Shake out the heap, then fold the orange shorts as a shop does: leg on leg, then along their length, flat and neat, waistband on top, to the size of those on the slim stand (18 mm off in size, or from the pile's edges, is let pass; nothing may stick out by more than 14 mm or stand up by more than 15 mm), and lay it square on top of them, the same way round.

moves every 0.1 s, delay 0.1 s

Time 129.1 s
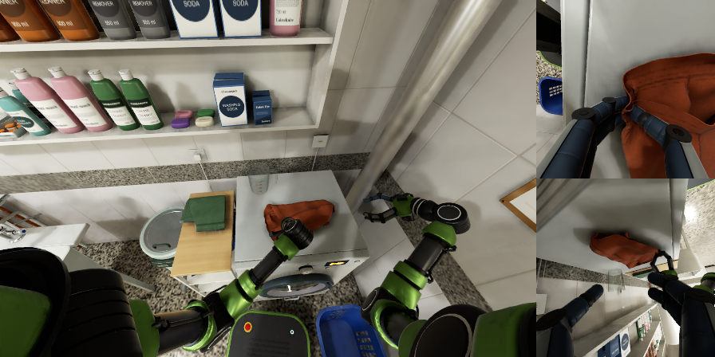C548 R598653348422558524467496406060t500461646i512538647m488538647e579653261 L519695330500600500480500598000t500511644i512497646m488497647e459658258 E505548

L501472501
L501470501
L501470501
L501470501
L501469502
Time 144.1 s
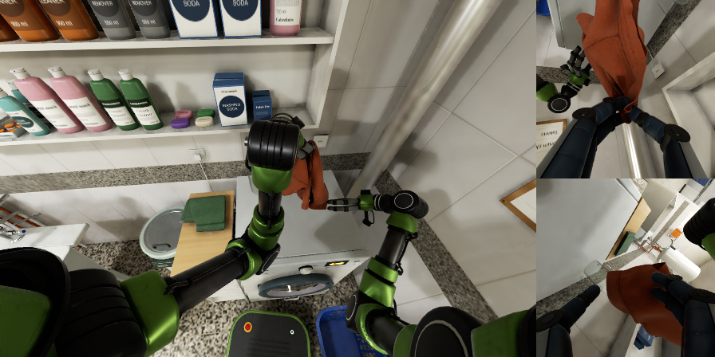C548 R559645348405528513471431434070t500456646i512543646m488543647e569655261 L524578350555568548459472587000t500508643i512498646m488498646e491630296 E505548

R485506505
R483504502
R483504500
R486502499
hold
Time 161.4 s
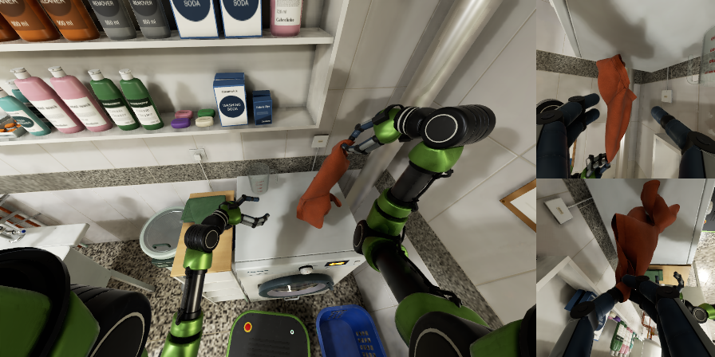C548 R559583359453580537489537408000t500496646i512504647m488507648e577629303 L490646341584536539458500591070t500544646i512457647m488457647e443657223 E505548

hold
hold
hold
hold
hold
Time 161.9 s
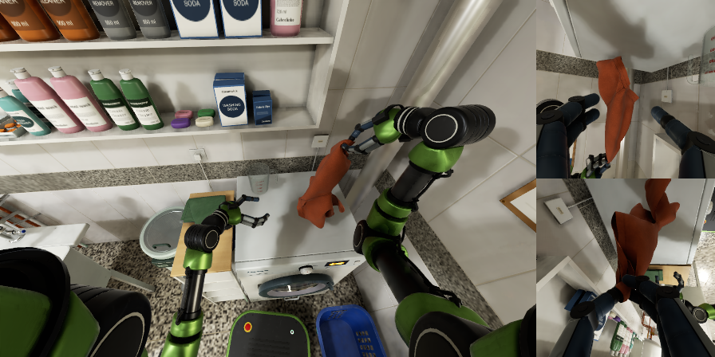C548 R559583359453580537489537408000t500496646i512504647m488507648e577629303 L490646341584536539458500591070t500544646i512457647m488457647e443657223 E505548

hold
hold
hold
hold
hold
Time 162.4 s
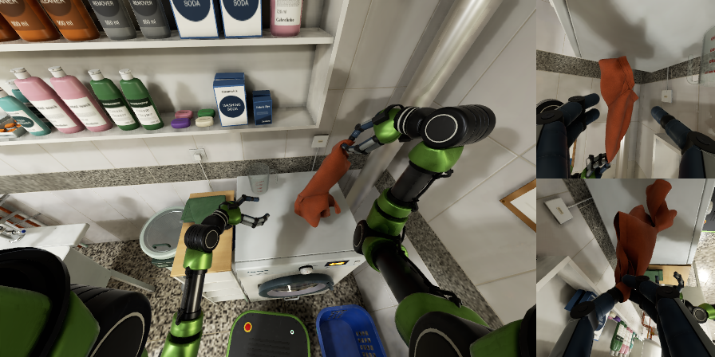C548 R559583359453580537489537408000t500496646i512504647m488507648e577629303 L490646341584536539458500591070t500544646i512457647m488457647e443657223 E505548

hold
hold
hold
hold
hold
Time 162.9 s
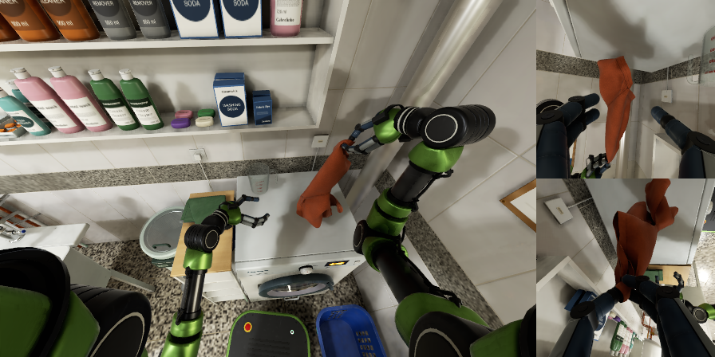C548 R559583359453580537489537408000t500496646i512504647m488507648e577629303 L490646341584536539458500591070t500544646i512457647m488457647e443657223 E505548

hold
hold
hold
hold
hold
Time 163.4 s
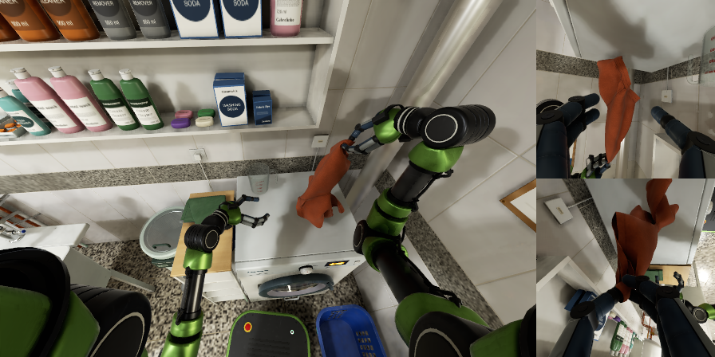C548 R559583359453580537489537408000t500496646i512504647m488507648e577629303 L490646341584536539458500591070t500544646i512457647m488457647e443657223 E505548

hold
hold
hold
hold
hold
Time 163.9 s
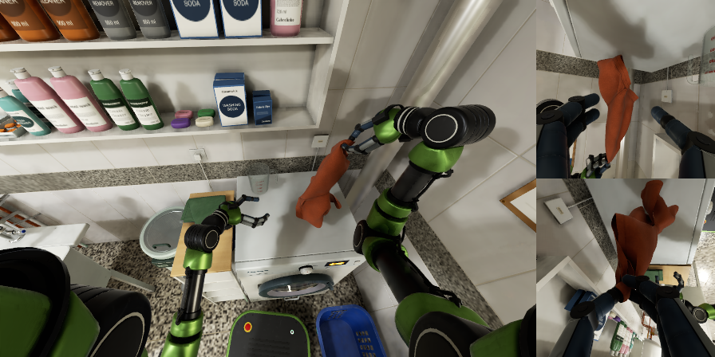C548 R559583359453580537489537408000t500496646i512504647m488507648e577629303 L490646341584536539458500591070t500544646i512457647m488457647e443657223 E505548

hold
hold
hold
hold
hold
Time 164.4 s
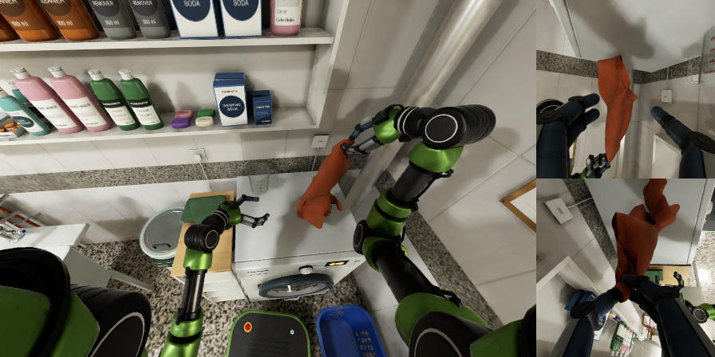C548 R559583359453580537489537408000t500496646i512504647m488507648e577629303 L490646341584536539458500591070t500544646i512457647m488457647e443657223 E505548

hold
hold
hold
hold
hold
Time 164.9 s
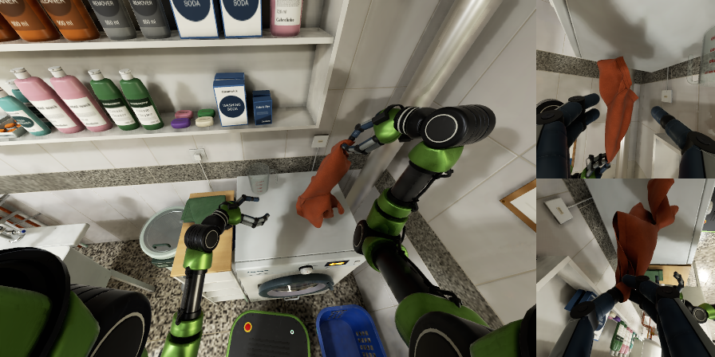C548 R559583359453580537489537408000t500496646i512504647m488507648e577629303 L490646341584536539458500591070t500544646i512457647m488457647e443657223 E505548

hold
hold
hold
hold
hold
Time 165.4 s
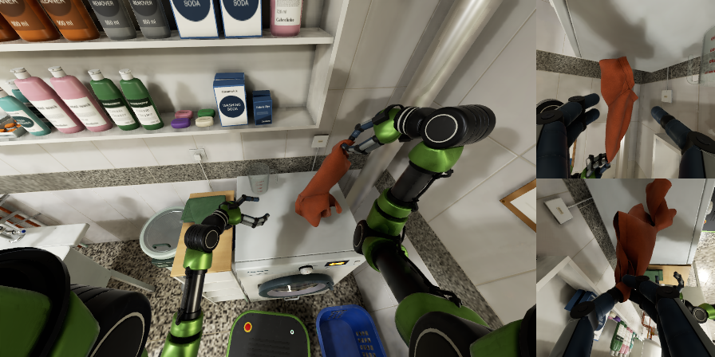C548 R559583359453580537489537408000t500496646i512504647m488507648e577629303 L490646341584536539458500591070t500544646i512457647m488457647e443657223 E505548

hold
hold
hold
hold
hold
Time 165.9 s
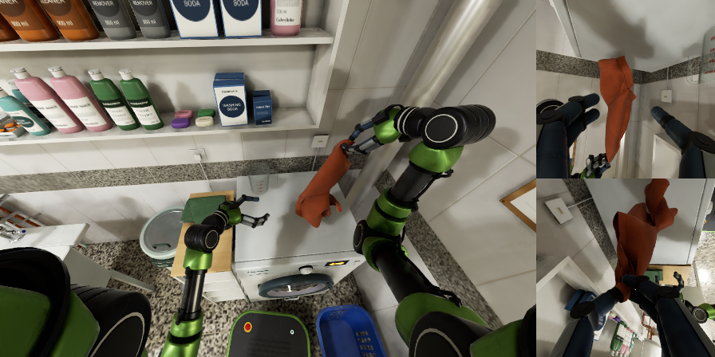C548 R559583359453580537489537408000t500496646i512504647m488507648e577629303 L490646341584536539458500591070t500544646i512457647m488457647e443657223 E505548

hold
hold
hold
hold
hold
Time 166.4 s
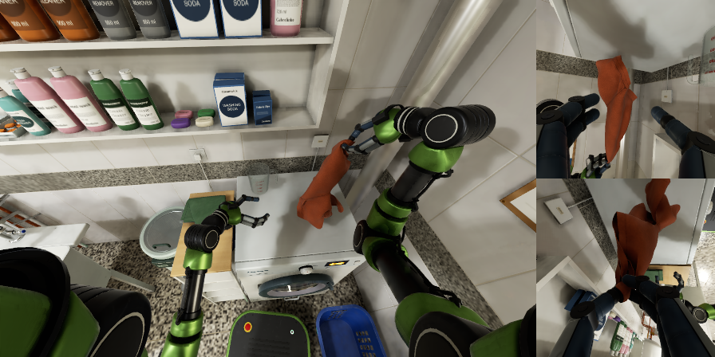C548 R559583359453580537489537408000t500496646i512504647m488507648e577629303 L490646341584536539458500591070t500544646i512457647m488457647e443657223 E505548

R495499495501495500500 L497498497500501500500
R491499491501490500500 L494497495500502501500
R487498488501486500500 L491496493499502502500
R486498487501485501500 L489496493499502503500
R485497487501484501500 L489496493499502503500
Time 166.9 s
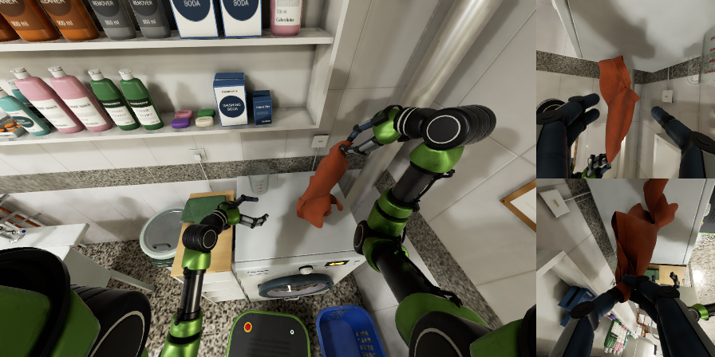C548 R557583357450580533498538407000t500496646i512504647m488507648e578629303 L489645340585538538459499591070t500544646i512457647m488457647e444657223 E505548

R485498487500484501500 L489496493499502503500
R485498487500484501500 L489496493499503503500
R485498487500484501500 L489496493
R485498487501484501500 L488496493499503503500
R485497487501484501500 L489496493
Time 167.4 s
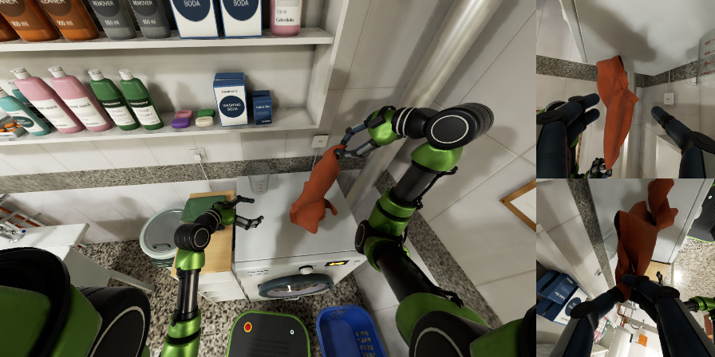C548 R552583352444579524515538409000t500496646i512504647m488507648e578628303 L485644338584541535462499592070t500544646i512457647m488457647e445657223 E505548

R485497487501483501500 L489496493499503503500
R485497487501483501500 L489496493499503503500
R485498487501483501500 L489496493499503503500
R485498487500484501500 L489496493499502503500
R484498487500484501500 L489496493499502503500
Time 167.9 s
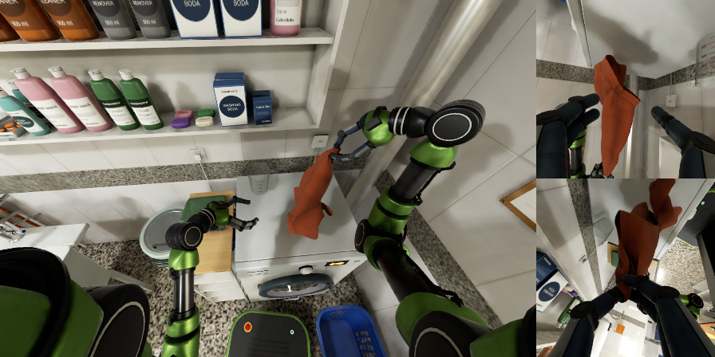C548 R545582347439579511536539415000t500496646i512504647m488507648e578628304 L480643335584545531465499594070t500544646i512457647m488457647e447657225 E505548

R484498487500484501500 L489496493499502503500
R484498487501484501500 L489496493500502503500
R485498487501484501500 L489497493499503503500
R485498487501484501500 L489496493499503503500
R485498487500483501500 L489496493499503503500
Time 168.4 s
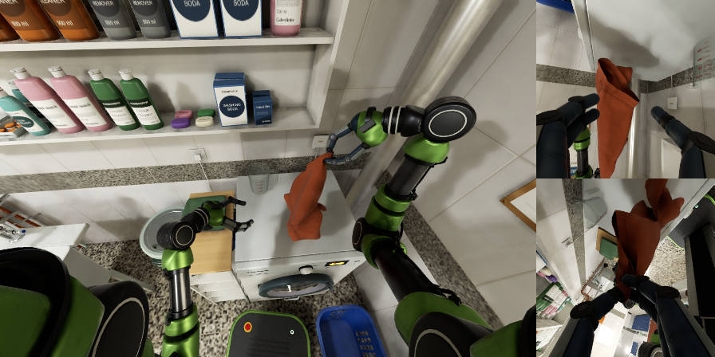C548 R540582342437578498552540425000t500496646i512504647m488507648e576627305 L476642333583548528468499595070t500544646i512457647m488457647e448658227 E505548

R484498487500483501500 L489496493
R484498487500484501500 L489496493499503502500
R484498487501484501500 L489496494499503502500
R484498487501484501500 L489496493499504502500
R485498487501484501500 L489497493499505501500
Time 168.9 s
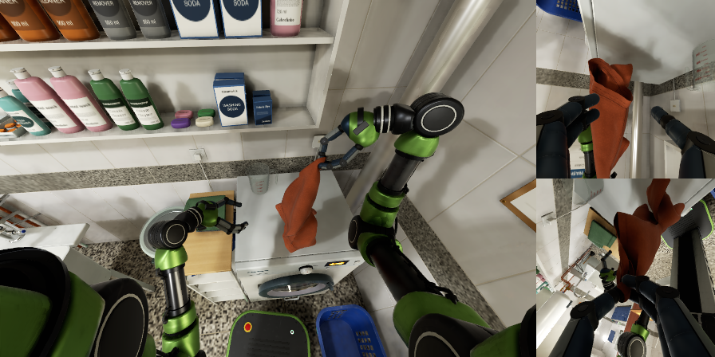C548 R534581337438577485567541438000t500496646i512504647m488507648e572626307 L472640331582551525472499596070t500544646i512457647m488457647e449658229 E505548

R485498487501484501500 L489497493499505501500
R484498487500484501500 L489497494499504501500
R484498487500484501500 L489496494499504502500
R484498487500483501500 L489496493499504502500
R484498486501484501500 L489496493499504502500
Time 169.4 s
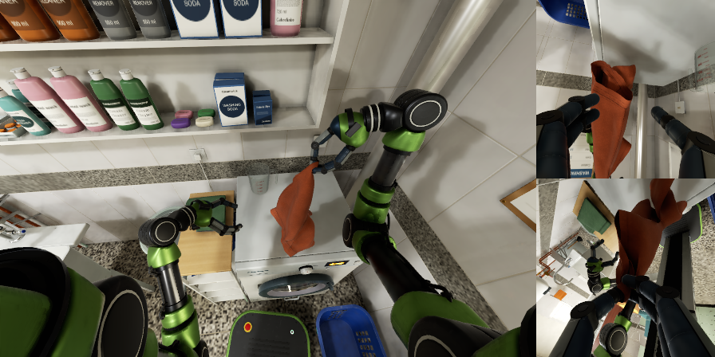C548 R529581333442577474577542452000t500496646i512504647m488507648e569625308 L469639328582553520477500597070t500544646i512457647m488457647e449659232 E505548

R484498486501484501500 L489496493499504502500
R485498487501485501500 L490496493499504502500
R489499490500488501500 L492497495
R494499494
L498499498
